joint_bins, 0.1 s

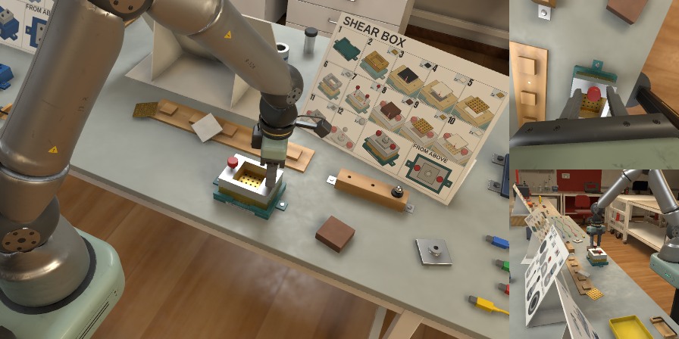R joints 39 26 7 114 -4 41 -139, 424 -254 93, 0 0 -100, -94 -33 0, 42. Torso joints 530. Base. Camera -204 -481 802, 63 27 -73, 43 -90 5

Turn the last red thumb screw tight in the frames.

135 129 136 128 122 128 99 96 128 128 128 128
